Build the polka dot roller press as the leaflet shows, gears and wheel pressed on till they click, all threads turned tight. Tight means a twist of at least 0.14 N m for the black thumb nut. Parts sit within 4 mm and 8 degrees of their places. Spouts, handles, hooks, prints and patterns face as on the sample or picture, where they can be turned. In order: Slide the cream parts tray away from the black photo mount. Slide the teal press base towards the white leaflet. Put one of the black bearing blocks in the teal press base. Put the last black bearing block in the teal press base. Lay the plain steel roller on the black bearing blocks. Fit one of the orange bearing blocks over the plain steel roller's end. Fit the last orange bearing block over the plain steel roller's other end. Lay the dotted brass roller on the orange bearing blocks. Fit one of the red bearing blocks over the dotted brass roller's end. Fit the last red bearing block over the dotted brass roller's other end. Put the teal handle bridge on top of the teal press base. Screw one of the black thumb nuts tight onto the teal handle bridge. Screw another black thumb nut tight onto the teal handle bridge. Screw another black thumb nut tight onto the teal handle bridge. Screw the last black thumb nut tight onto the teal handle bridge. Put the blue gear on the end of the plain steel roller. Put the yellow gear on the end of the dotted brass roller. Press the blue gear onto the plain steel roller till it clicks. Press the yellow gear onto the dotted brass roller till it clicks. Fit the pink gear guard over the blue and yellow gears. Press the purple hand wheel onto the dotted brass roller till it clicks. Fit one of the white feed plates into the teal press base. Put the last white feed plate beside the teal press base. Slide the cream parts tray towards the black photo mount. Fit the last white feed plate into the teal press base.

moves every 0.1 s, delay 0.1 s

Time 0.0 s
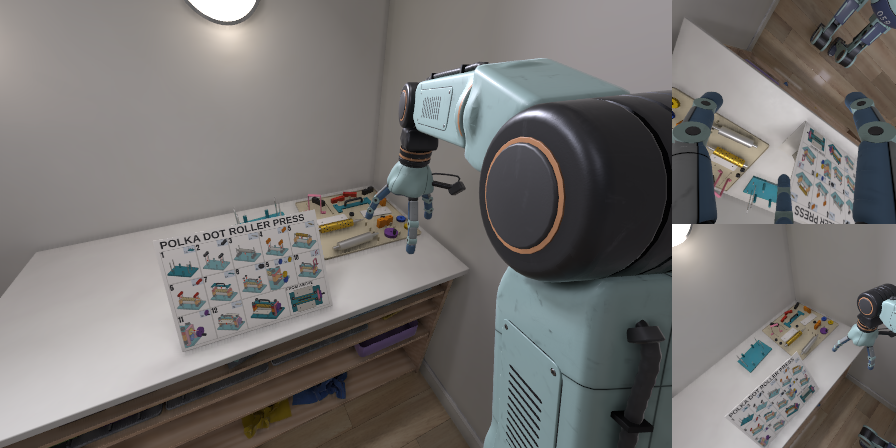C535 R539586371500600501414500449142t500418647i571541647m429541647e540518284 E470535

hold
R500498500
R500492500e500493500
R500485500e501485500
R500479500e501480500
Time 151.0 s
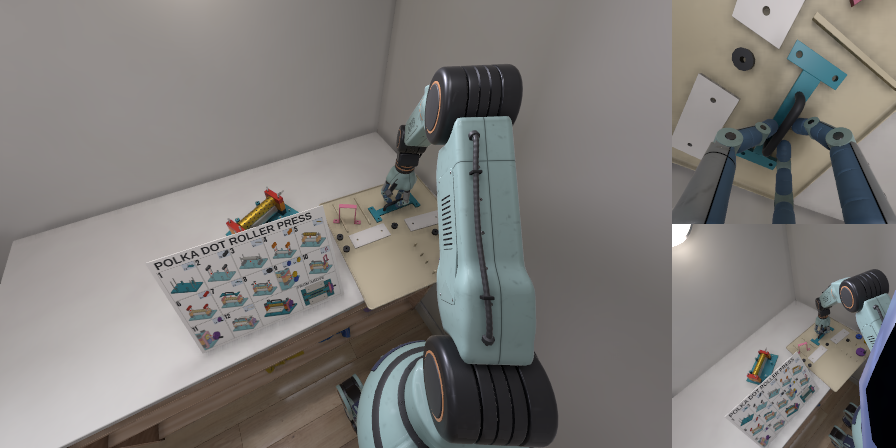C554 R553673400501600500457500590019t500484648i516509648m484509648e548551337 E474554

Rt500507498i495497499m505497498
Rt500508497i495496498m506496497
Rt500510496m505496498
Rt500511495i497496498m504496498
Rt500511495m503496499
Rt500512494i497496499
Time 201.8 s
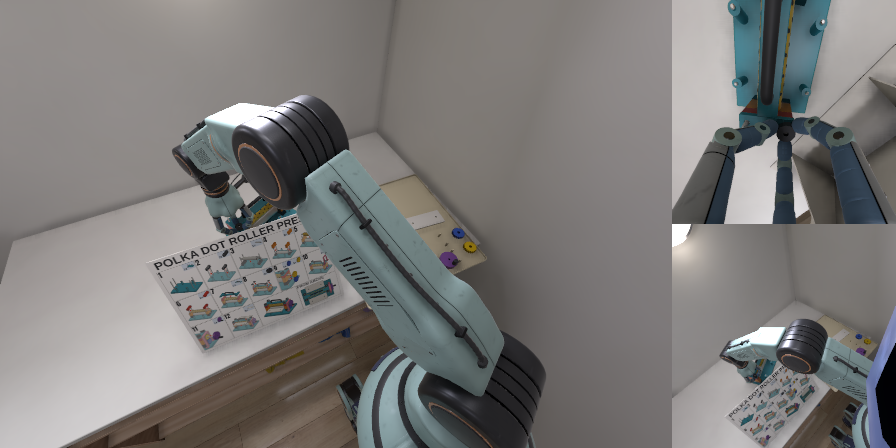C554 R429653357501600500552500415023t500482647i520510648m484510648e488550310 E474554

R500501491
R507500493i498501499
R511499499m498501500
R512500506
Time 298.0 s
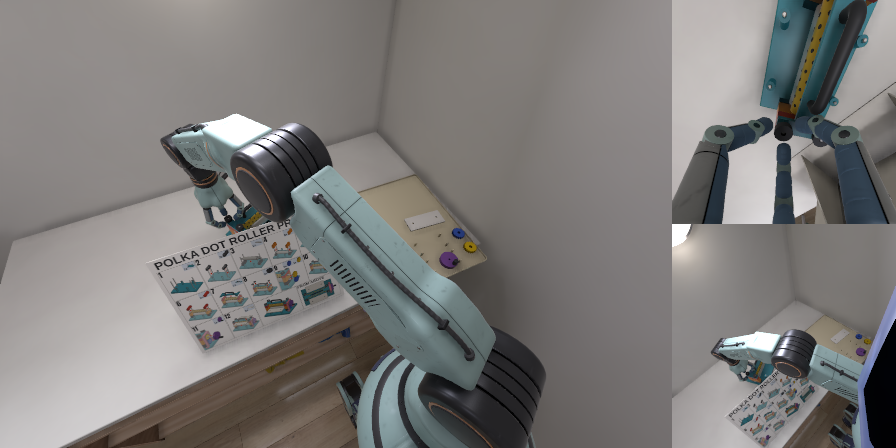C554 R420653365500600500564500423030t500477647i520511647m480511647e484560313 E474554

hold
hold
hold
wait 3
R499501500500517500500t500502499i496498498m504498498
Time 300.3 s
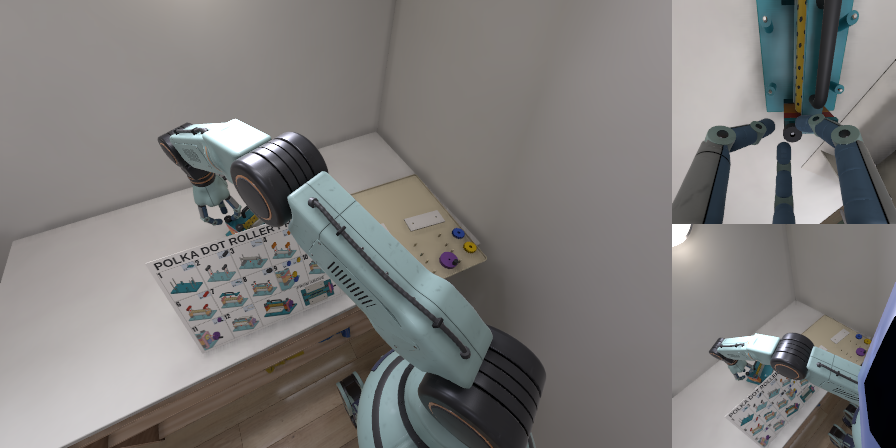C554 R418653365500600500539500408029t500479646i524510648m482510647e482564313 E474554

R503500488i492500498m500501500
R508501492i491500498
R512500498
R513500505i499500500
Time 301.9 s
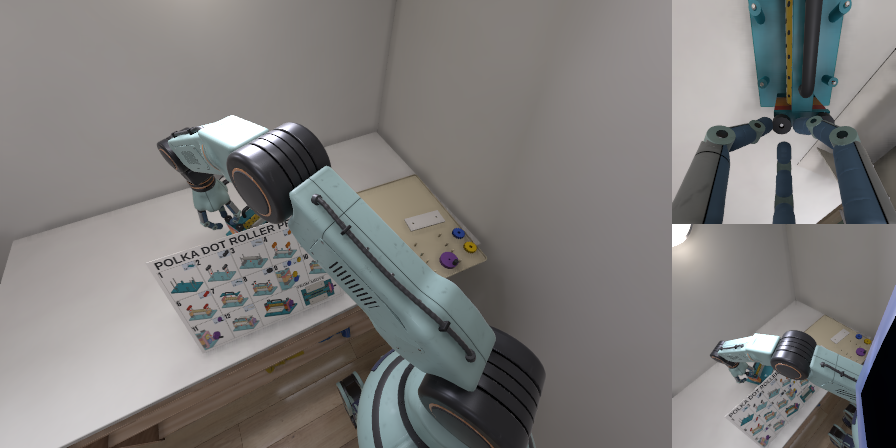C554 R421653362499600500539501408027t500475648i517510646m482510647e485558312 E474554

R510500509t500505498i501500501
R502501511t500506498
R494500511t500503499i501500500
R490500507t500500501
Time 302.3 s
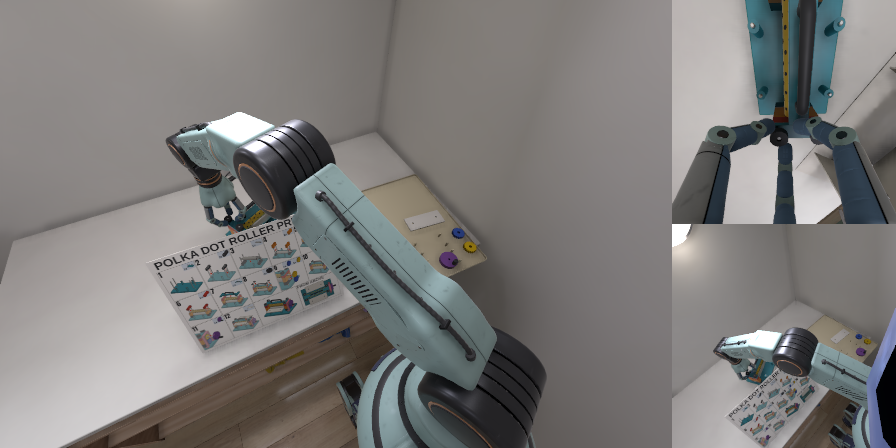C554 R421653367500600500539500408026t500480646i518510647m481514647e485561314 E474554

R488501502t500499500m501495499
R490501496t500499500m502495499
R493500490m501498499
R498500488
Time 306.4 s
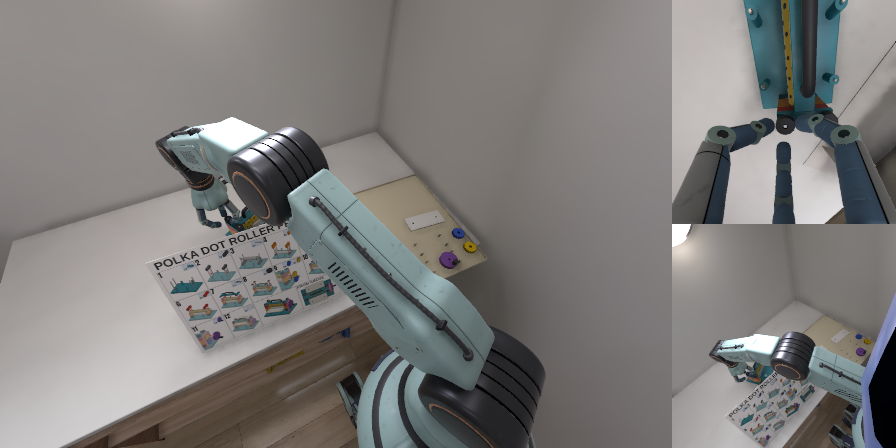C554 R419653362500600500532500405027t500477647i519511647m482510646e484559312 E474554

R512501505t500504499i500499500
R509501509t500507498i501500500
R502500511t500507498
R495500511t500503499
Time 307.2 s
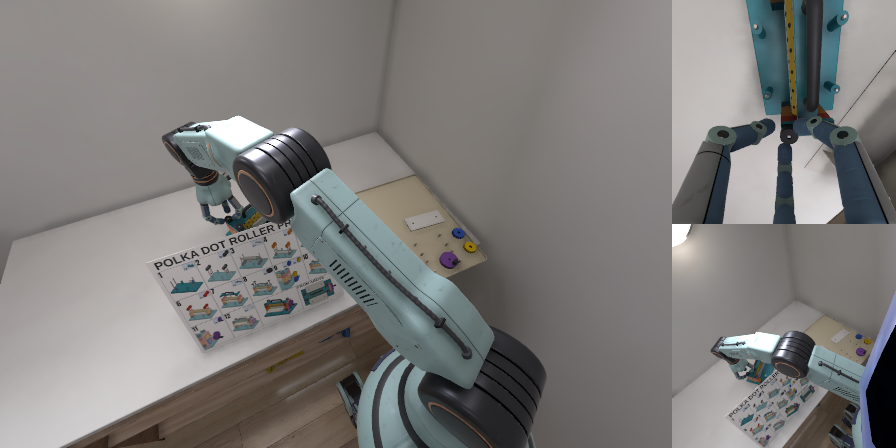C554 R419653366500600500532500405028t500479646i521511647m482510647e483564314 E474554

R498500488m501500500
R504501488i493501499m500501500
R509501493i493500499
R513499498i497500500
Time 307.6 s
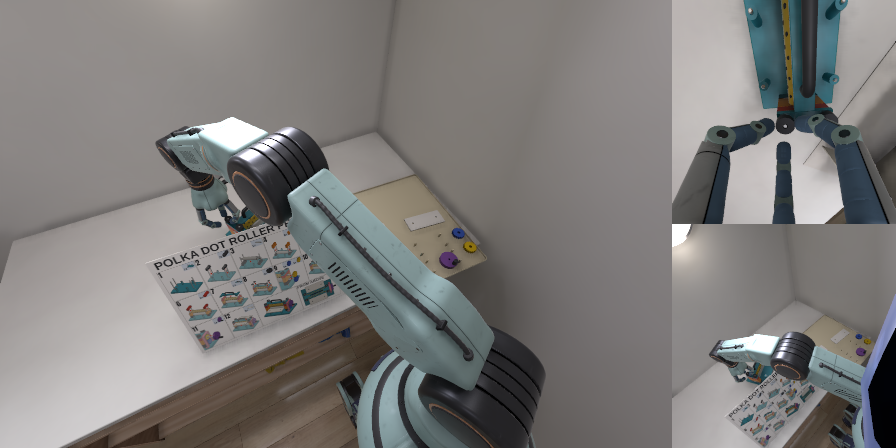C554 R419653362500600500532500405027t500477647i518511647m482510646e484559312 E474554

R513500504t500504499i500499500
R509501509t500507498
R502501511t500507498i501500500
R495500511
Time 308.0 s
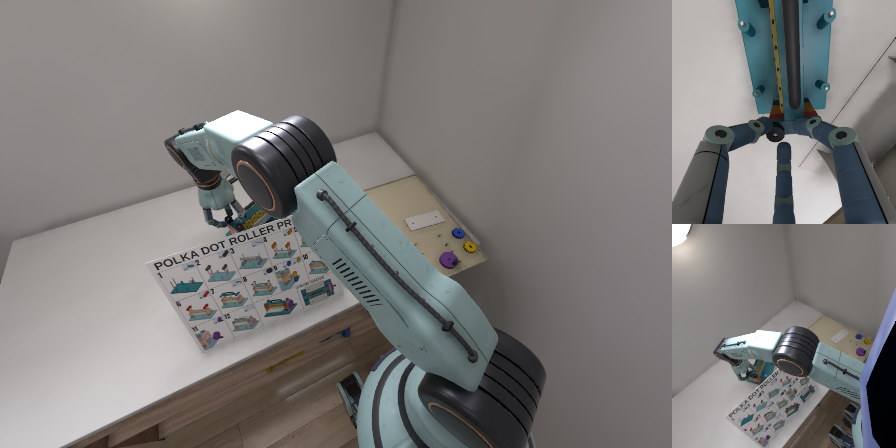C554 R423653365500600500532500405025t500479646i517510646m482511647e485559314 E474554

R490500508t500500501
R488501503m501495499
R490500496t500498500m502494499
R493500490t500499500m501498500
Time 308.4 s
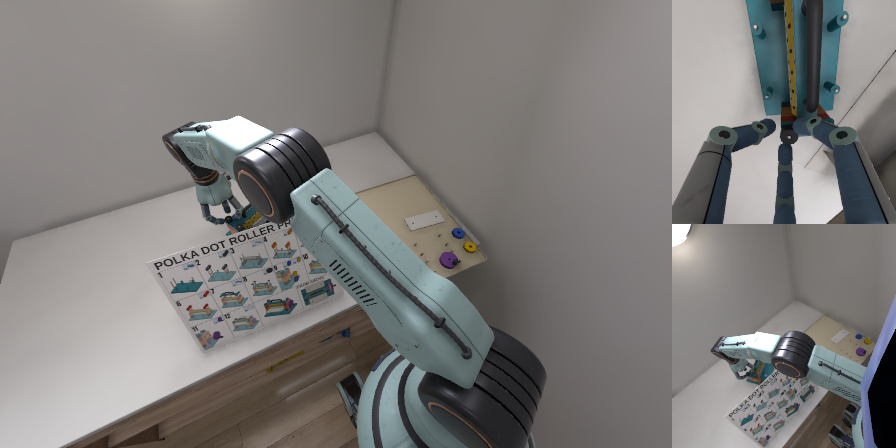C554 R419653367500600500532500405027t500480647i520511647m481511647e483564314 E474554

R498500487
R504501488i494501499m500501500
R509501492i493500499
R512500498i498500499
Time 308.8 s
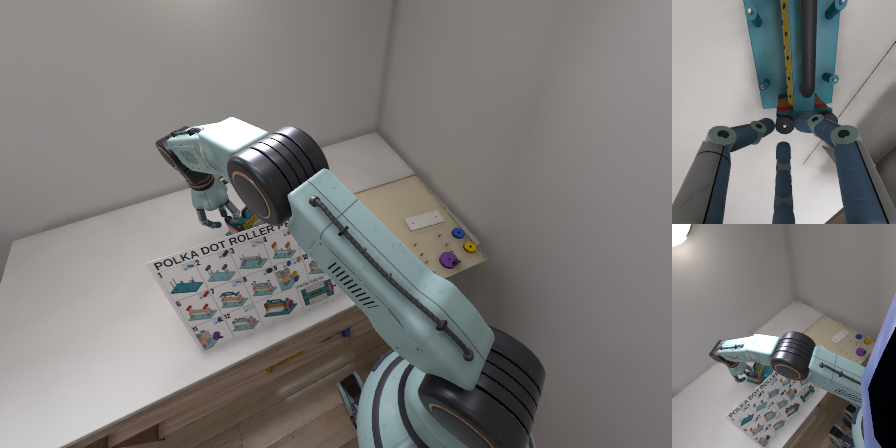C554 R420653362499600500532501405028t500476648i518511647m482510647e484559312 E474554

R510500504
R505501508t500507497i501500500
R498501506t500507497
R495500502t500505498
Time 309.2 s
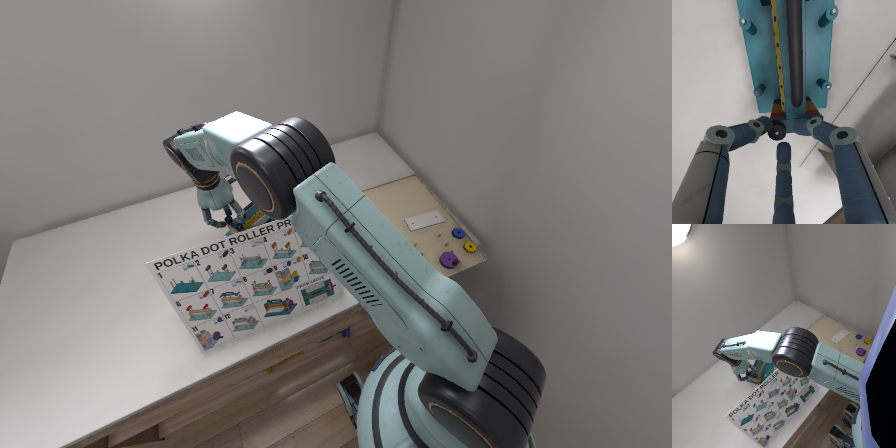C554 R422653364500600500532500405026t500478647i517511646m482510646e485559313 E474554

R496499500t500502500
R498500500t500499501
hold
hold
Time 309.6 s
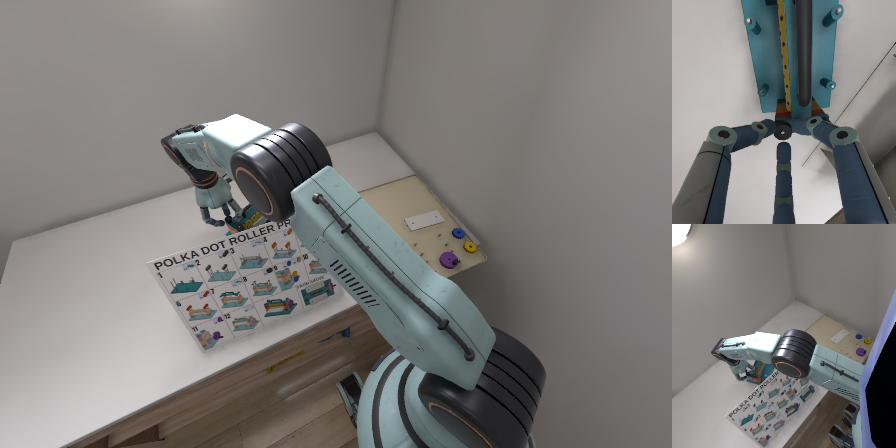C554 R420653365500600500532500405025t500480646i518511646m482510646e484560313 E474554

Rt500499500
hold
Rt500505500i496497500m504498500
R499501500t500505500
R499502501t500505500i496497500m504498500
R499502500t500499500i500500499m504498500
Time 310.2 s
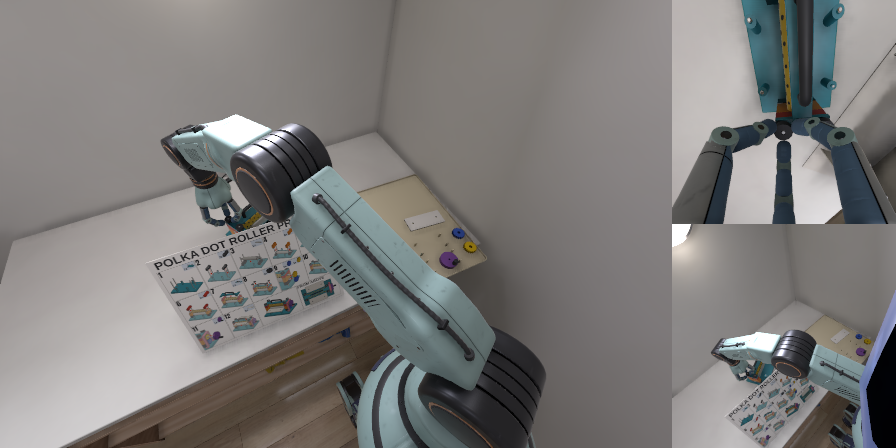C554 R420653365500600500532500405019t500482647i516509647m485509647e484561313 E474554

Rt500501499i498499499m501499499
Rt500508496i490494495m508495495
Rt500515493i482489490m515491490
Rt500518491i478487486m520488487
R500500500500504500500m519489488
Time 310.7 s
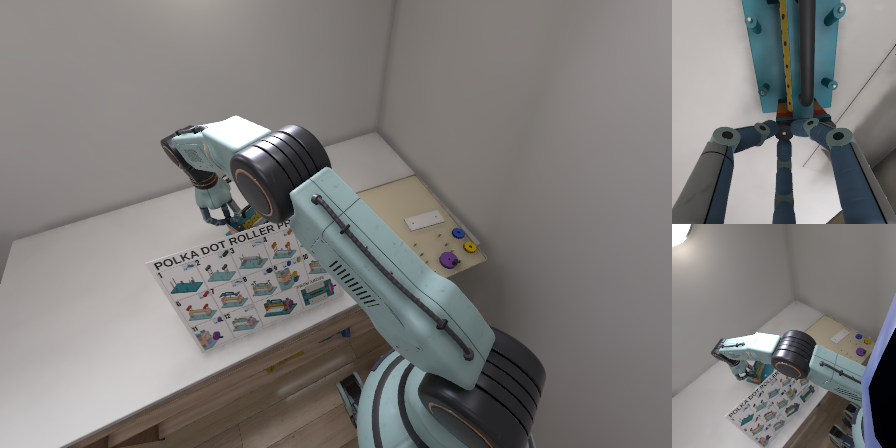C554 R420653365500600500531500405015t500484646i514509646m488508645e484561313 E474554

R499500500500525500500i480486487
R499501501500547499500m517489489
R500501501500556499500m516488489
R500501501500558500500
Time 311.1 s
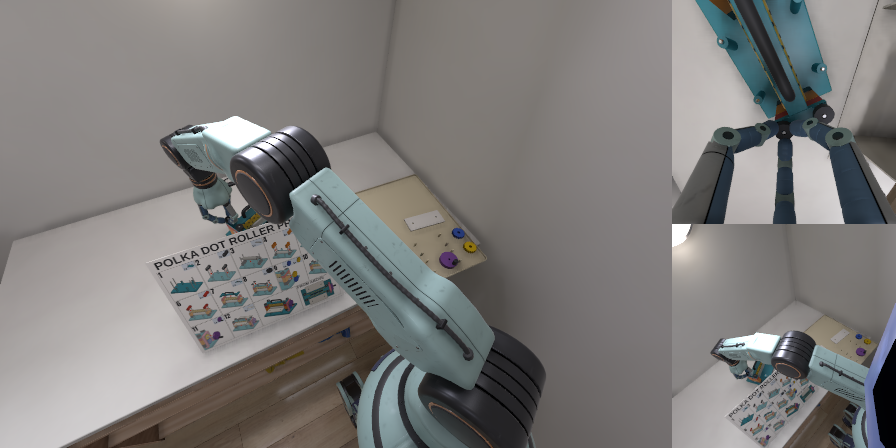C554 R420653365500600500474500403014t500484646i514508646m489508645e484561313 E474554

R500501500500558500500
R501501500500559500500
R501502500500558500500
R501502500500559499500t500513494i486491492m511491494
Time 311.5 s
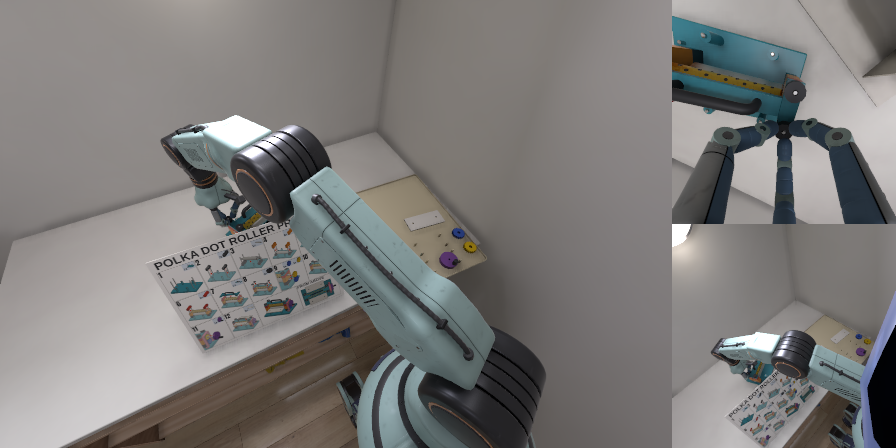C554 R420653365499600500410499457014t500484646i514507646m489508645e484561314 E474554

R501502500500559499500t500509496i491494496m505494497
R501502499500554500500t500506498i494497498m501494499
R501501499500534500500i491498496m501492498
R500501498500512500500t500507497i488498495m502491497
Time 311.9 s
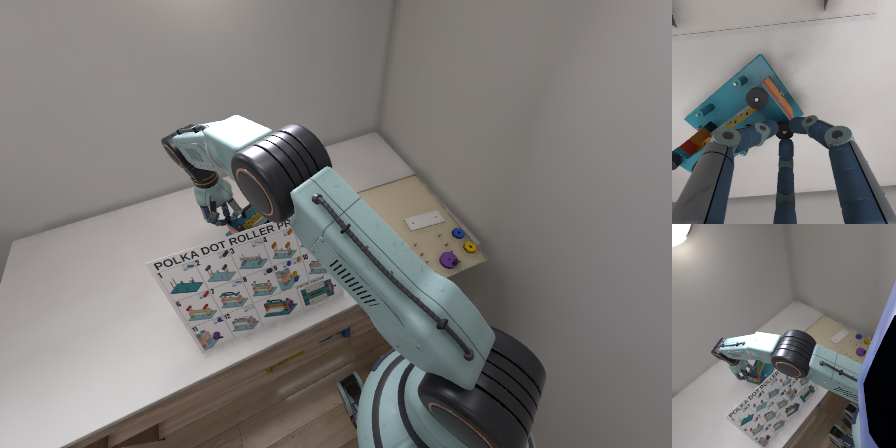C554 R420653365500600500404500528016t500484646i517506647m488508646e484561313 E474554

Rt500508497i485498494m504492497
hold
R499502498499502500500t501509496i483497493m506493496
R499502498499510500500t501510495i482496492m507492495
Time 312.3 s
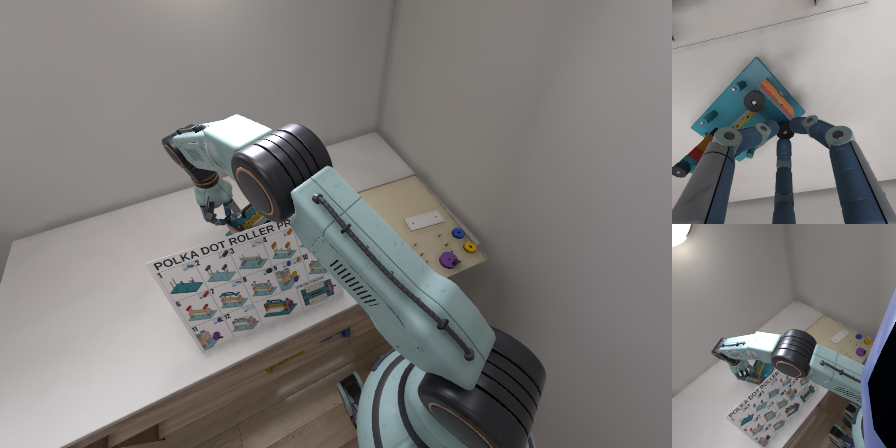C554 R420653365499600500405500531015t500485646i517506647m488507645e484561314 E474554

R500502498500519499500i481496491m508491494
R500503498500523499500t501511494i480495490m509491494
R499503498500522500500t501511494i478495489m510490494
R499503498500514500500t501512494i477495489m510489493
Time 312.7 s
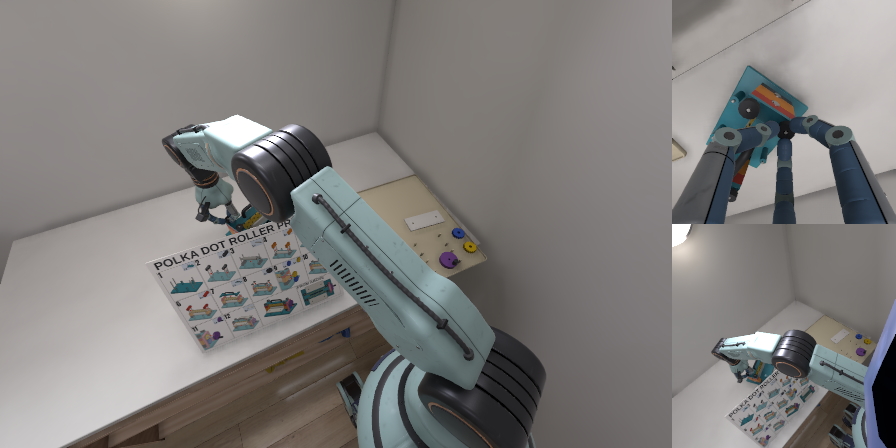C554 R421653365500600500418500557015t500485646i517505646m489508645e484561314 E474554

Rt501513494i476496488m510487492
hold
Rt501508496i481501492m505489495
R499504499500502500500t501503499i488503497m501493499
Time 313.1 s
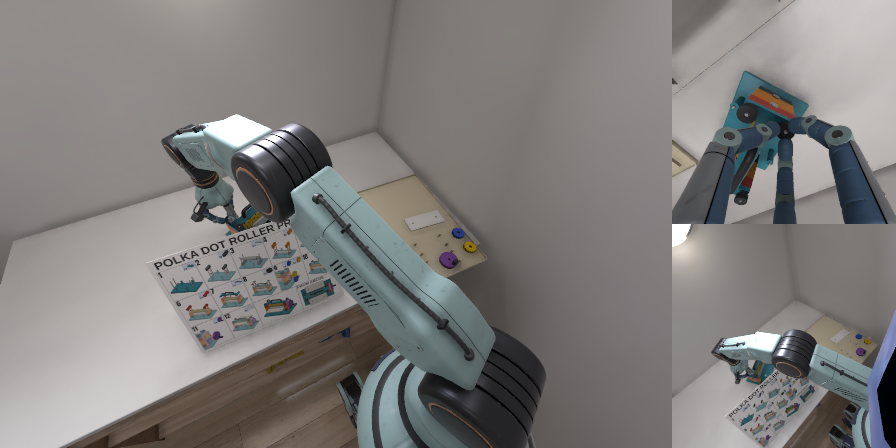C554 R421653365500600500421500561014t500486645i516505646m489509645e484561314 E474554

R499505499500511500500
R499505500500520500500
R499504500500515500500t501504498i488502496m504490497
Rt501505498i486503496m505488496
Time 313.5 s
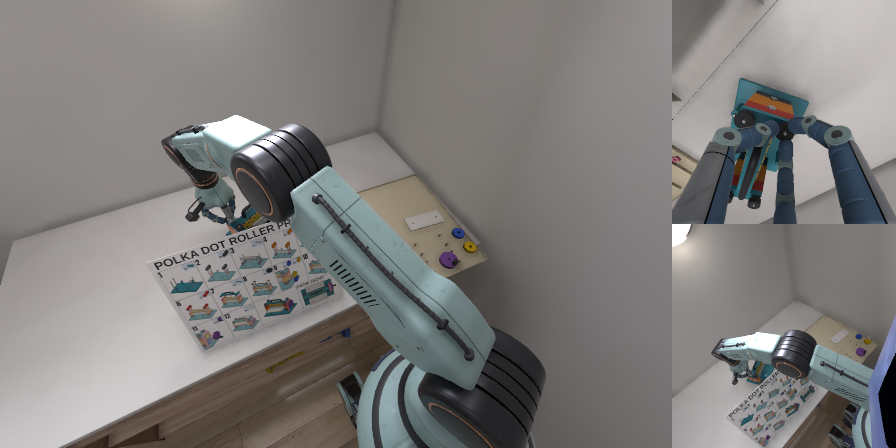C554 R420653365500600501434499575016t500485646i516504646m487510646e484560313 E474554

Rt501506497i485503495m505487495
R500504500499501500500t501507497i484504494m506486494
Rt501508496i482504493m507485493
hold
Rt501509496i480503493m508483493
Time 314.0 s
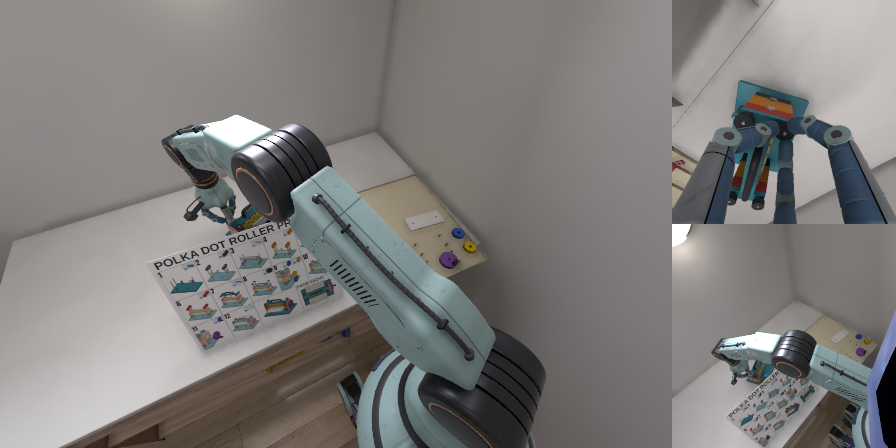C554 R420653365500600500434500575014t500486645i515504646m487510646e484561314 E474554

Rt501509496
R500504500500502500500t501509496
R500505500500509500500t501509496m509483492
R500506500500516499500t501508497i482504493m508484493
R500506500500520499500t501504498i489504496m505489496
R500507500500519500500
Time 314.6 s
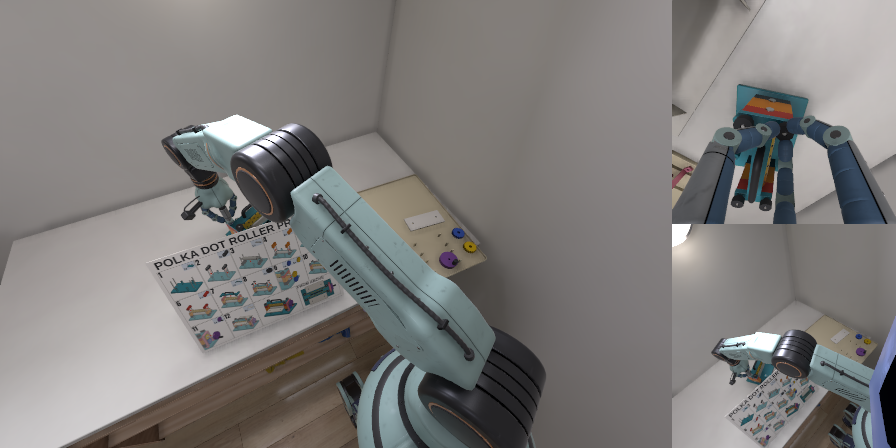C554 R420653365500600500447500585015t500486646i515504646m487510646e484561314 E474554

R500506500500512500500
Rt501506498i485505496m505486495
Rt501507497i483506495m505485494
R500506500499501500500t501508497i482505495m506483494
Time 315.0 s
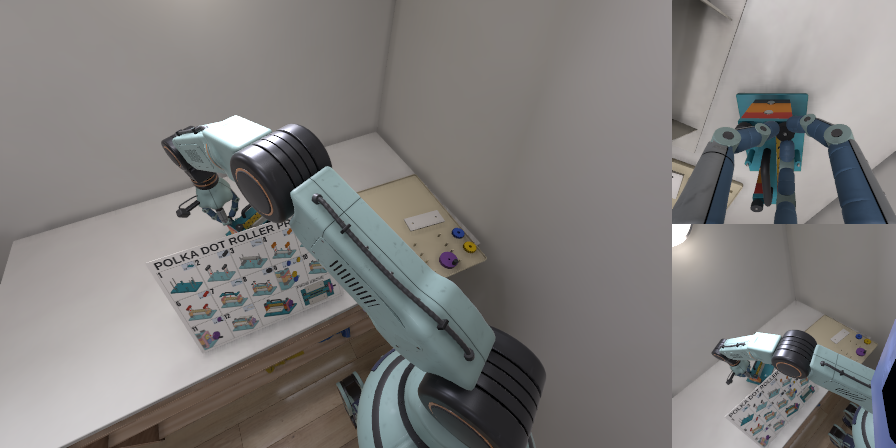C554 R420653365500600501459499591016t500485646i517502645m488511646e484561313 E474554

Rt501509496i481505493m507482493
Rt501509496i479505493m508481492
R499505500t501507497i484500494m509489494
R499502500t500502499i495501499m502495499
R500499501t500499500i501501500m499500500
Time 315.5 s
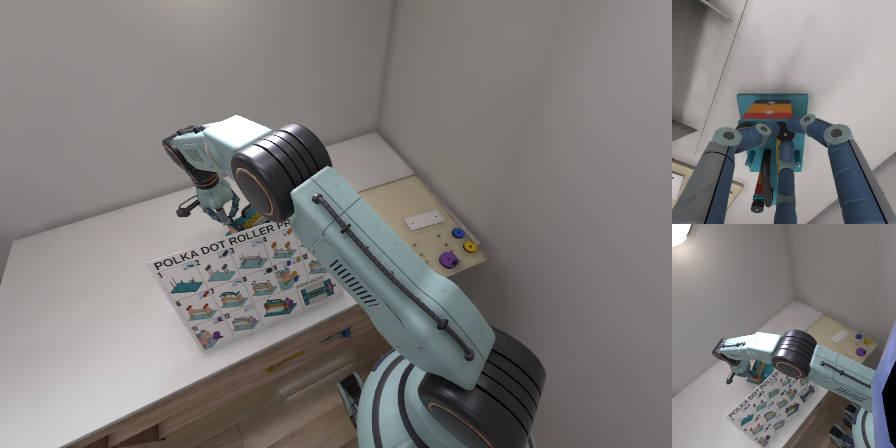C554 R420653365500600500459500591016t500486645i517502645m489512645e484561314 E474554

R500496502t500497500i503503500m496501500
R502491505500500499500t500495500i504504500m495502500
R507483513499498497500i503503500m496501500
R514477520498496496500t500496501i501504501m497500501
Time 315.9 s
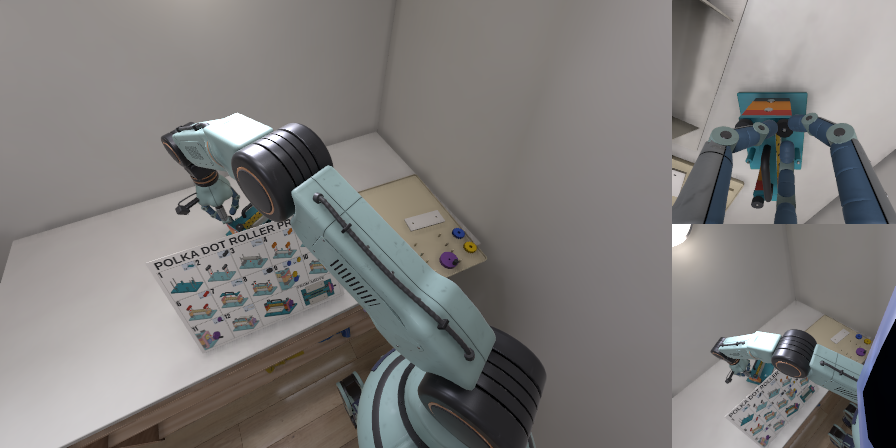C554 R422650367501600500459501591024t500481646i520504645m485513645e485561315 E474554

R524473527498494494500i499505501m497499501
R535471531497493492500t500498501i499505501m497499501
R546476529496492491500
R553483525496492490500t500499500i500502500
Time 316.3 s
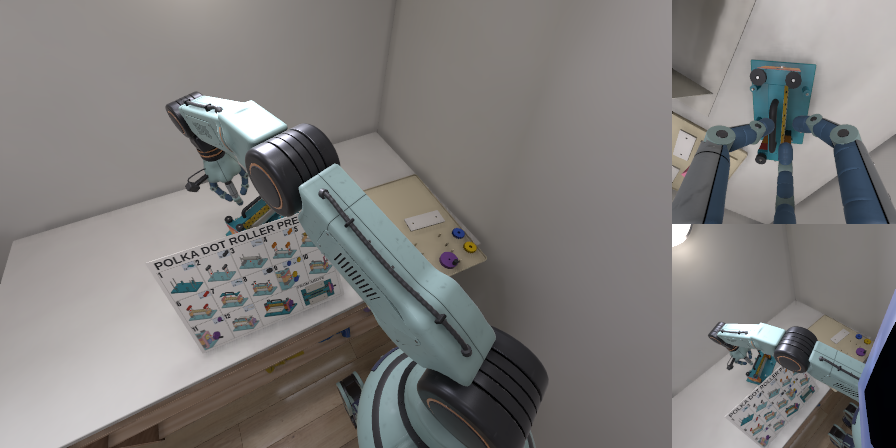C554 R434638378511599496451509587028t500478647i520510646m482512646e489564321 E474554

R558487520496492490500t500499500
R561491516495492491500i500501500
R562495513495493491500
R563499511495493491500
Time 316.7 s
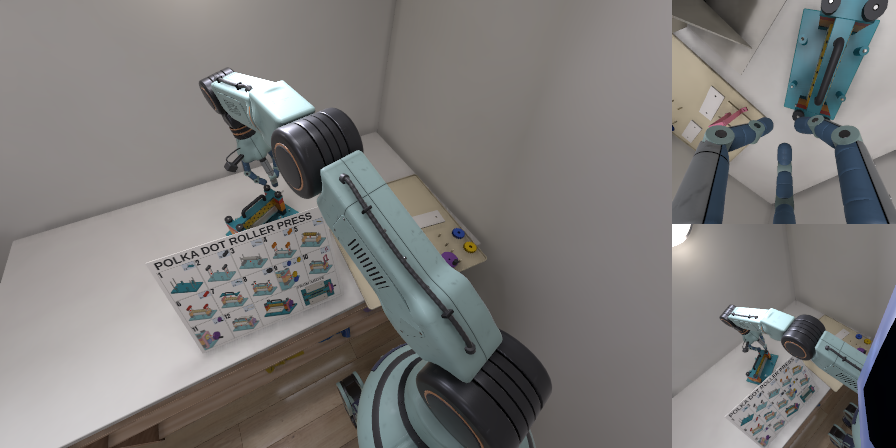C554 R460633387525597492443521579029t500477647i520511646m481512647e499558325 E474554

R564501509495492491500
R564502507495493491500
R563504505495493491500
R563505504494493491500
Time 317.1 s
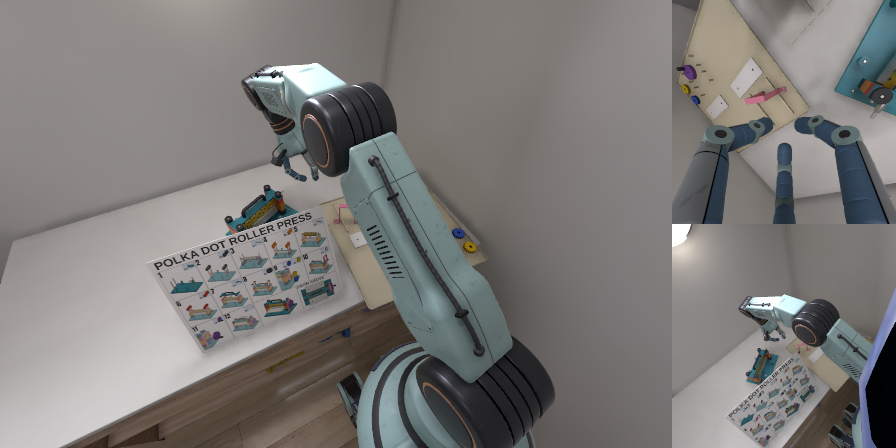C554 R489633391538592488438535571029t500477647i520511646m481512647e509551327 E474554

R563506503494493492500
R564508501494494492500
R563509499494494492500
R563510498494494492500
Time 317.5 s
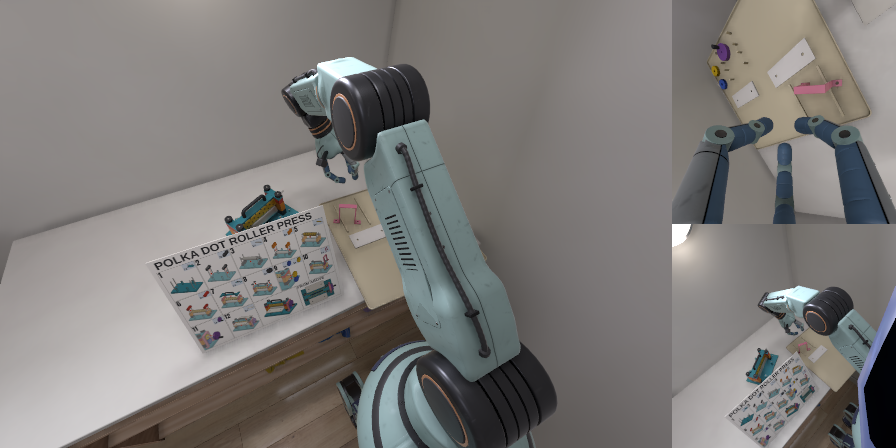C554 R517636392550585484437548561029t500477647i520511646m481512647e519547329 E474554

R563511497493494492500
R563512496493494492500
R563514494493494492500
R562514492493494492500
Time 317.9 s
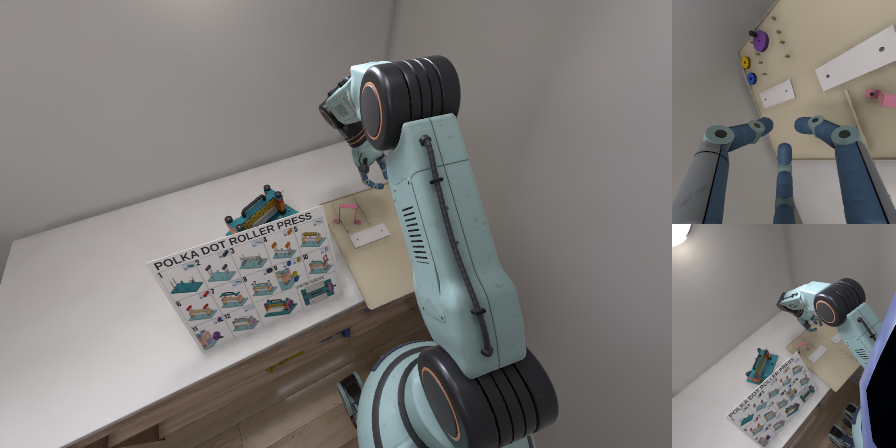C554 R546641390561577481438561549029t500477647i520511646m481512647e528547331 E474554

R560515490493494492500
R560517488492494492500
R559520484492494492500
R557521481491495492500
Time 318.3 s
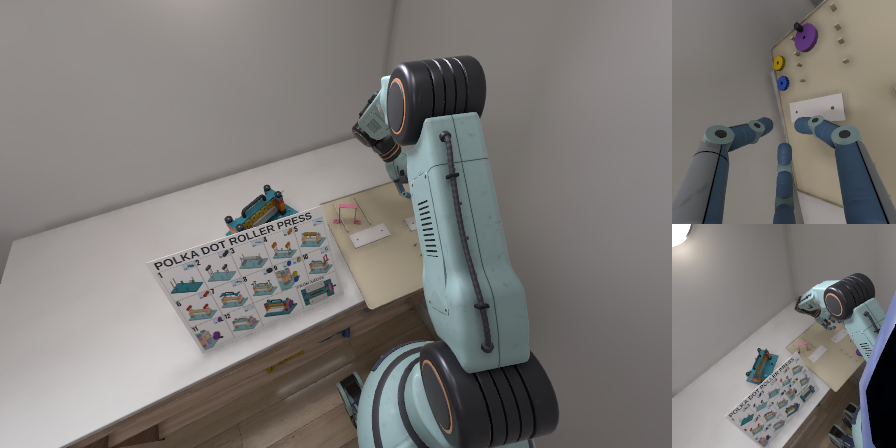C554 R573648385571567478442573536029t500477647i520511646m481512647e537549335 E474554

R552523476491495492500
R547525471491495492500
R536524471493496493500
R525522473494496495500
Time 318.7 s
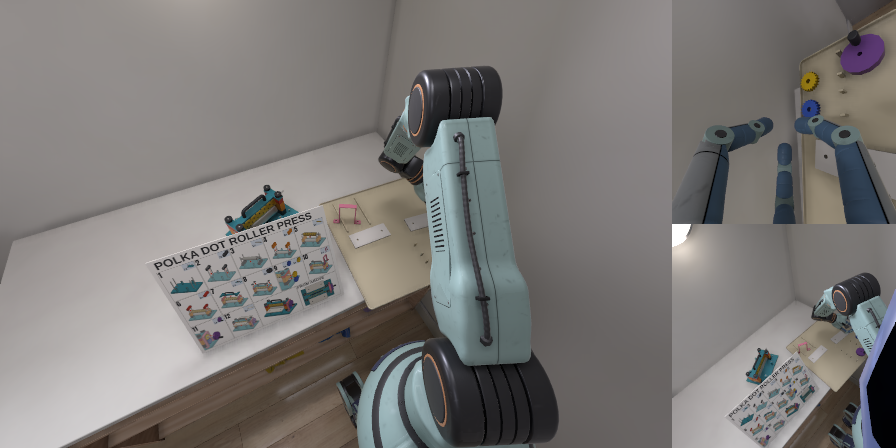C554 R595658374580555475449583521029t500477647i520511646m481512647e545554338 E474554

R514515481496497497500
R506510488497499498500
R502505494
hold
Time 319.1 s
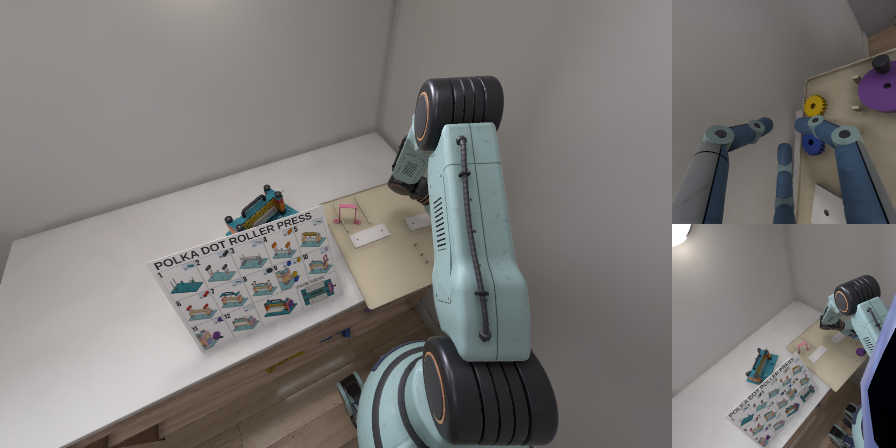C554 R601663367583550475452587515029t500477647i520511646m481512647e546556340 E474554

hold
hold
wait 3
R502504503t500488500i510506500m489505500
R504509506500499499500
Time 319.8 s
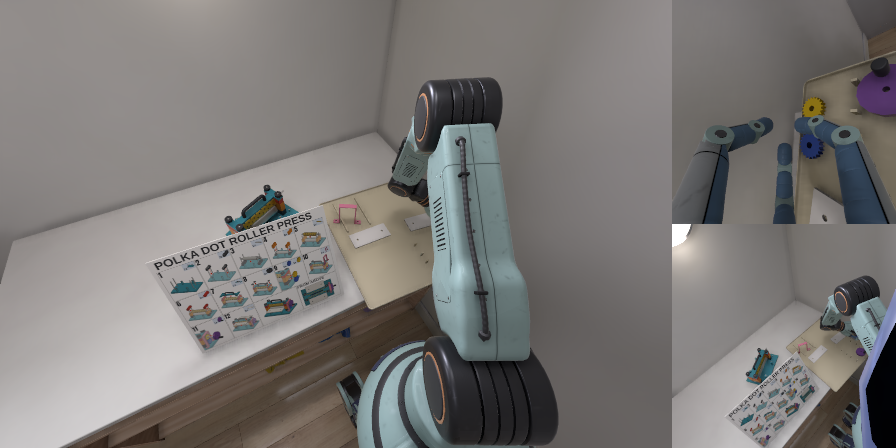C554 R602664367583550475452586515034t500474647i522512646m479513647e546557340 E474554

R505514508
R505517509
R503517505
R501514502
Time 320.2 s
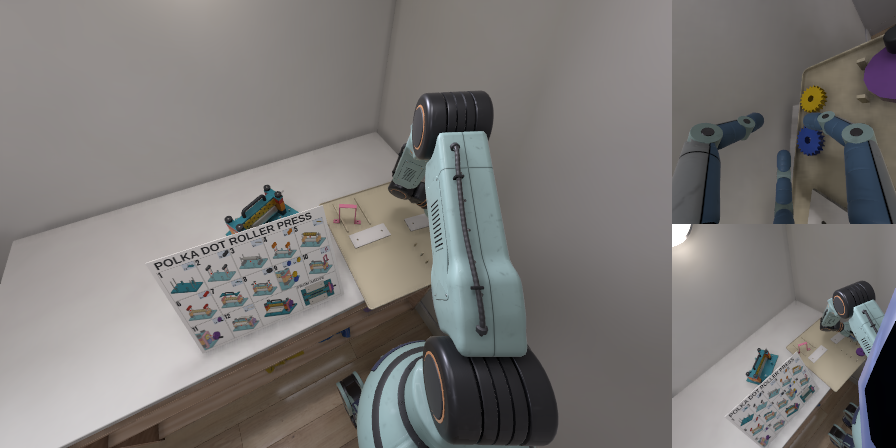C554 R603672370583549475453587514053t500465647i530517646m470517647e547564343 E474554

R500511501
R500510500
R500507500
R500504500
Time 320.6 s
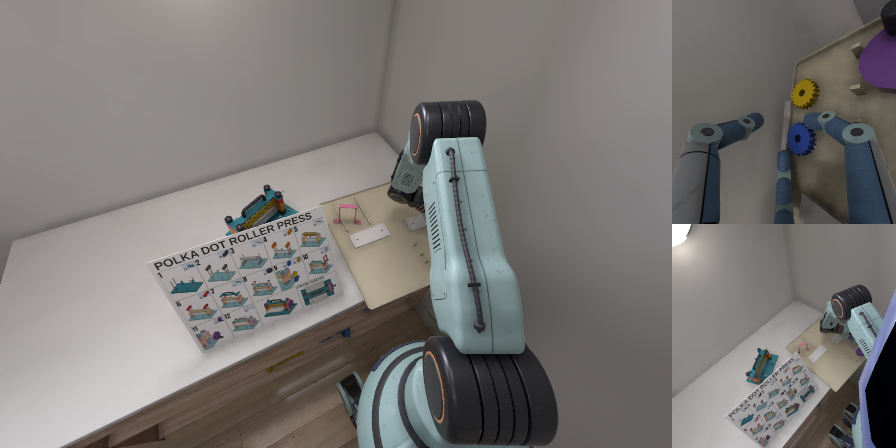C554 R603675370583549475453587514052t500465647i529517646m470516646e547568345 E474554

R500503499
Rm499503501
hold
Ri502501501m498504501
hold
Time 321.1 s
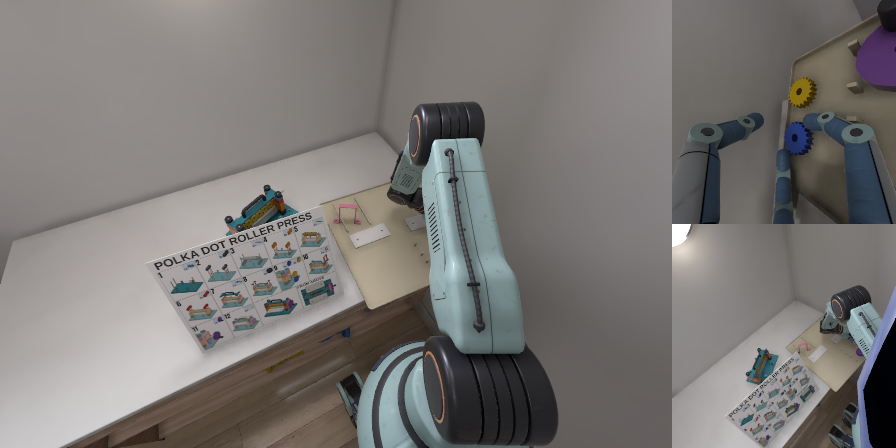C554 R603676370583550475453587514052t500465647i529518647m472517646e547568345 E474554

R501500500m497503501
Ri502501500m496503501
R501500500500499500500
Ri502500500m495503501
R500501500500500500500
Ri495496500m503497501
Ri497496501m503496501
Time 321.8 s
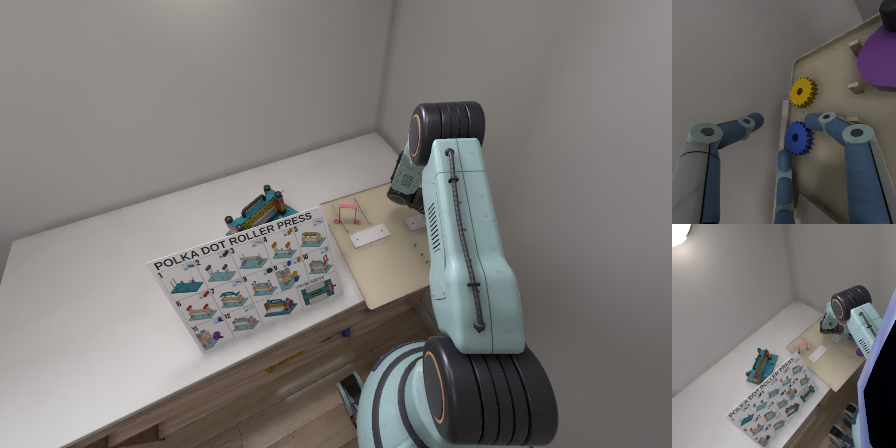C554 R603676370583550476452587514051t500465647i529517647m472517646e547568345 E474554

Ri497497501
hold
hold
Rm501499501
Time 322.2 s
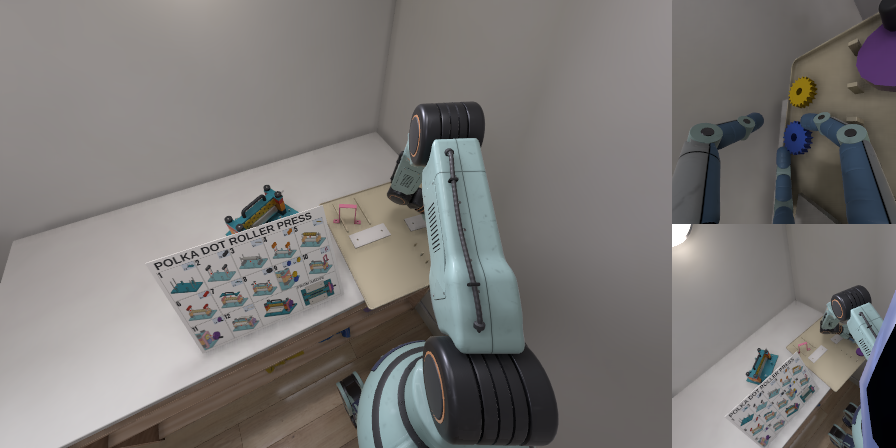C554 R603676370583550476452587514047t500465647i527515648m475514647e547568345 E474554

hold
Rm501499500
Ri499499500m502498500
Ri498498500
